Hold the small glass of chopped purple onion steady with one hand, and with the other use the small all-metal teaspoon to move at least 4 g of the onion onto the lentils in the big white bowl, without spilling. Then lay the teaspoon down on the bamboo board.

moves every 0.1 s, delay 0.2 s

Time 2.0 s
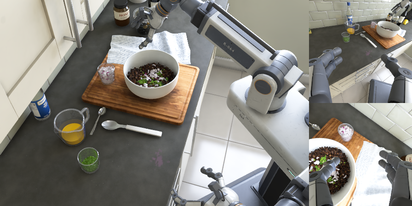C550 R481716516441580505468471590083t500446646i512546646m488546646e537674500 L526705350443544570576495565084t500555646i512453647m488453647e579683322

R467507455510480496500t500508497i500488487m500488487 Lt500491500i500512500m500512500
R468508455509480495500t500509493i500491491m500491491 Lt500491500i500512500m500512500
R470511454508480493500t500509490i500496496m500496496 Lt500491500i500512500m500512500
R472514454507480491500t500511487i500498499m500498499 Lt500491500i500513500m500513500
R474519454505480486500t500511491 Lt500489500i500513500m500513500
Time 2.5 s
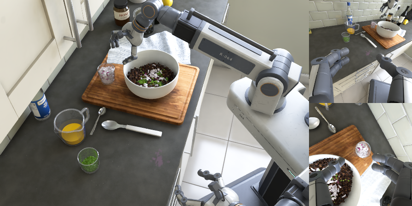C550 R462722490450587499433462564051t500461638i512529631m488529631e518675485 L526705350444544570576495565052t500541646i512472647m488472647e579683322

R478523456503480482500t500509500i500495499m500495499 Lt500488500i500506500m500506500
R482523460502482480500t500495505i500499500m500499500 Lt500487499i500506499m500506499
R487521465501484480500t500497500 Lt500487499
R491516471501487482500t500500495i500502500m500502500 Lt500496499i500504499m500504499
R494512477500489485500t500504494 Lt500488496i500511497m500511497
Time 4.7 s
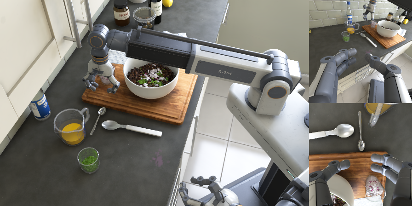C550 R451740464494599491404497528040t500471630i512528630m488528630e480685467 L526709350444544570576495565018t500518645i512483647m488483647e579688322

R501522500e500523500 L501523500e500523500
R501517500e500518500 L501518500e500519500
R501513500e500516500 L501514500e500516500
R501508500e500511500 L501508501e500511500
hold
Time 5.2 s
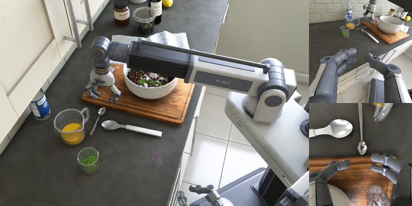C550 R451752464494599491404497528040t500471630i512528630m488528630e480696467 L526721349443544570576495565018t500518645i512483647m488483647e579699322

hold
hold
hold
R500500500
R499506497
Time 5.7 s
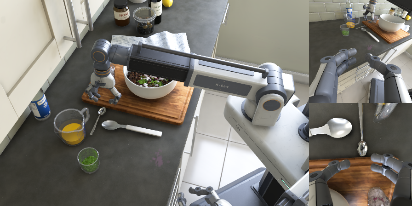C550 R451754464494599491404497528040t500471630i512528630m488528630e480697467 L526723350444544570576495565018t500518645i512483647m488483647e579700322

R498513493500501500500
R497517491
R497518492
R497517494
R497515496
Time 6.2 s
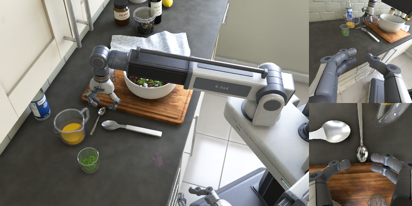C550 R449761461494599491404497529040t500471630i512528630m488528630e478703465 L526723350444544570576495565018t500518645i512483647m488483647e579700322

R498512498
R499509499
R500504500
hold
hold
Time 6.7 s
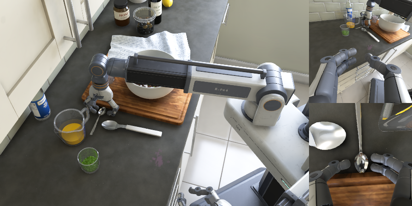C550 R448767460494599491404497529040t500471630i512528630m488528630e477708464 L526723350444544570576495565018t500518645i512483647m488483647e579700322

hold
hold
R501498499
hold
R502498499
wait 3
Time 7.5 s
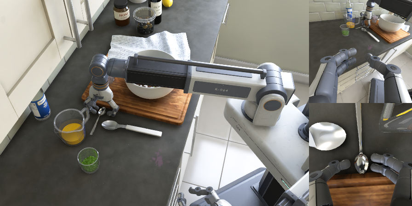C550 R448767459494599491404497529040t500471630i512528630m488528630e477708463 L526723350444544570576495565018t500518645i512483647m488483647e579700322

R500499501
R499500501t500507499i500496500m500496500
Rt500508499i500495500m500495500
Rt500507500
Rt500502500i500495500m500495500
Ri500495500m500495500
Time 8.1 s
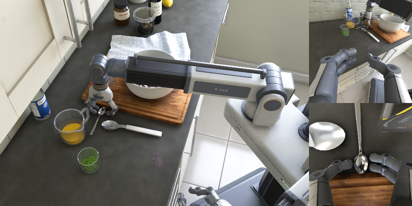C550 R448767460494599491404497529030t500478629i512524630m488524630e477709464 L526723350444544570576495565018t500518645i512483647m488483647e579700322

Rt500501500i500495500m500495500
Rt500502500i500495500m500495500
Rt500498500i500495500m500500501
Rt500500499i500499500m500499500
Rt500502498i500499499m500498499
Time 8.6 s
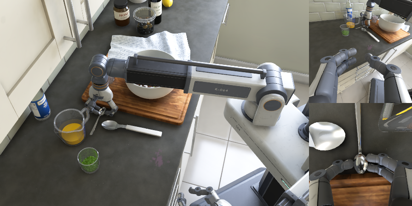C550 R448767460494599491404497529024t500478630i512518631m488519631e477709464 L526723350444544570576495565018t500518645i512483647m488483647e579700322

Ri500500499
Rt500503499i500499499
Rm500498499
Ri500498499
Rt500502500
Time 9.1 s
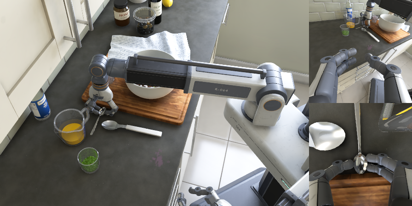C550 R448767460494599491404497529024t500478629i512519630m488519631e477709464 L526723350444544570576495565018t500518645i512483647m488483647e579700322

R501498500m500497499
R501495500
R502492500t500503499
R503489502
R504486503
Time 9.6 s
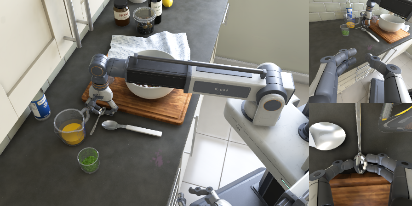C550 R448766460494599491404497529023t500478629i512518630m488518631e477707464 L526723350444544570576495565018t500518645i512483647m488483647e579700322

R505482503i500498500
R505479503
R505477503
R505478503
R504485502
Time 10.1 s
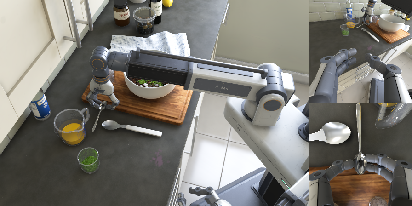C550 R450757461494599491404497529022t500479629i512517630m488519631e479700465 L526723350444544570576495565018t500518645i512483647m488483647e579700322

hold
hold
hold
hold
R500488500 L495499506502497493500
R500476500 L489498513505493485500
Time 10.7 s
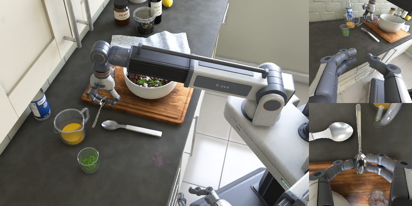C550 R451754462494599491404497529022t500479629i512517630m488519631e480697465 L526723350444544570576495565018t500518645i512483647m488483647e579700322

R503469498498501500500 L484497520507490479500
R507470493496504500500 L482497523508487476500
R514480484490508500500 L479497526508484476500
R521493474484511499500 L478496527508482476500
R526499470481513498500 L477495528509481477500
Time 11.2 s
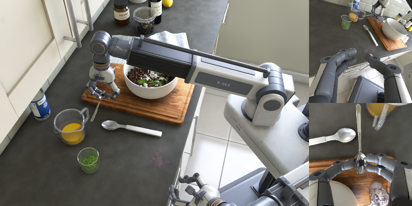C550 R453742458493599485406499535022t500479629i512517630m488519631e482687466 L517722360448556565554462575018t500518645i512483647m488483647e569694332

R527498470480514498500 L476494530509479478500
R527496470480513498500i500498499 L474493532509478479500
R528494470480512497500t500504499m500497499 L473492535509477481500
R528492471481512495500 L470491537509476483500
R528491472481512495500 L468489540509477486500
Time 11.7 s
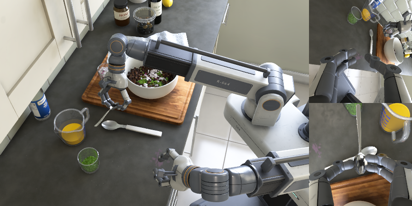C550 R468740440489587451419520554022t500479629i512517630m488519631e498692467 L502720378450568554498437578018t500518645i512483647m488483647e557687349

R528490474480511495500i500497499 L467487542509480490500
R528489476481510494500 L467486542508483495500
R525488479483509494500 L469485539505489500500
R522488482485507494500 L471486534503494503500
R519490486487506495500 L475496526501497504500
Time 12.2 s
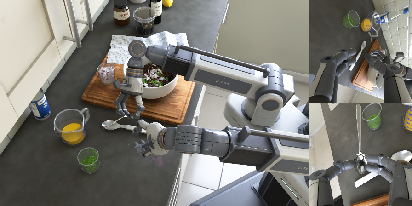C550 R481735428485570430432544558022t500479629i512517631m488519631e514698467 L486714397444568547470430565018t500518645i512483647m488483647e544681370

R515492489490504496500 L480507519
R509495494495502498500 L486513513
R503497498 L490513508501500500500
L495509503
hold
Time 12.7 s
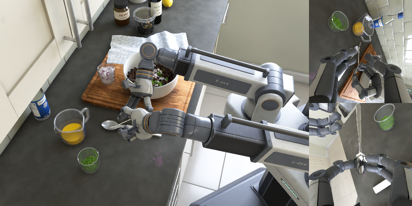C550 R486732423484560422438556555022t500479629i512517631m488519631e521700466 L475717407440566546471429564018t500518645i512483647m488483647e536684378

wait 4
L501498499
hold
hold
hold
L499504502503505503500
L497510504505509506500
